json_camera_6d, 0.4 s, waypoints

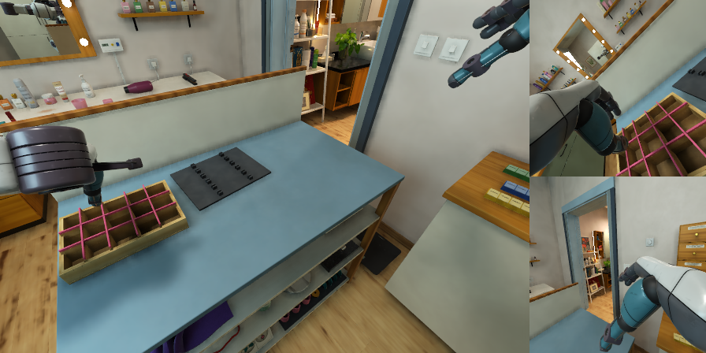R 344 -209 368, -30 12 95, 57 -77 28, 119, tips 21 -14 152, 30 130 154, 6 130 155. L -409 28 535, -31 64 71, 52 74 -43, 49, tips 21 -23 153, 30 -93 154, 6 -93 155. Base. Camera 1398, 0 -77 -63
{"right": {"position": [0.344, -0.209, 0.368], "rotation": [-0.764, -0.623, -0.168, 0.570, -0.774, 0.276], "gripper": 0.119, "thumb": [0.021, -0.014, 0.152], "index": [0.030, 0.130, 0.154], "middle": [0.006, 0.130, 0.155]}, "left": {"position": [-0.409, 0.028, 0.535], "rotation": [0.792, -0.235, 0.564, 0.524, 0.735, -0.430], "gripper": 0.049, "thumb": [0.021, -0.023, 0.153], "index": [0.030, -0.093, 0.154], "middle": [0.006, -0.093, 0.155]}, "base": [0.000, 0.000, 0.000]}

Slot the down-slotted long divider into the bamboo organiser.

{"right": {"position": [0.345, -0.209, 0.369], "rotation": [-0.764, -0.623, -0.166, 0.570, -0.773, 0.277], "gripper": 0.119, "thumb": [0.021, -0.014, 0.152], "index": [0.030, 0.130, 0.154], "middle": [0.006, 0.130, 0.155]}, "left": {"position": [-0.406, 0.025, 0.522], "rotation": [0.794, -0.258, 0.551, 0.525, 0.748, -0.406], "gripper": 0.050, "thumb": [0.021, -0.023, 0.153], "index": [0.030, -0.093, 0.154], "middle": [0.006, -0.093, 0.155]}, "base": [0.000, 0.000, 0.000]}
